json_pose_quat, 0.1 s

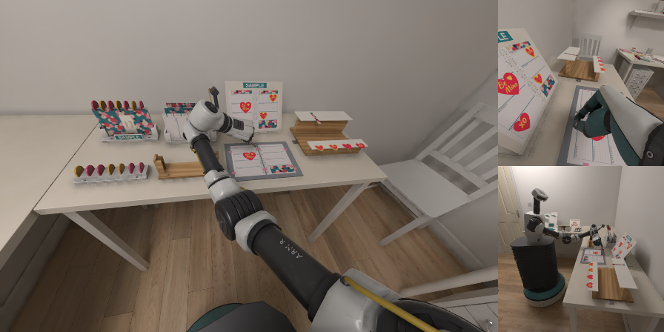R 692 -310 850, 41 -35 -84, -43 -89 16, 0, tips 15 36 125, 17 47 124, 6 44 68, -10 41 60, -21 40 55. Base. Head -26 34. Camera 178 -41 1262, 60 -36 -71, -43 -90 9
{"arm": {"position": [0.692, -0.310, 0.850], "rotation": [0.136, 0.940, -0.194, 0.245], "gripper": 0.000, "thumb": [0.015, 0.036, 0.125], "index": [0.017, 0.047, 0.124], "middle": [0.006, 0.044, 0.068], "ring": [-0.010, 0.041, 0.060], "little": [-0.021, 0.040, 0.055]}, "base": [0.000, 0.000, 0.000], "head": [-0.452, 0.599]}

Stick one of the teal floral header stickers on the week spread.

{"arm": {"position": [0.696, -0.299, 0.832], "rotation": [0.100, 0.941, -0.205, 0.250], "thumb": [0.016, 0.042, 0.123], "index": [0.018, 0.045, 0.123], "middle": [0.006, 0.044, 0.067]}, "head": [-0.450, 0.599]}
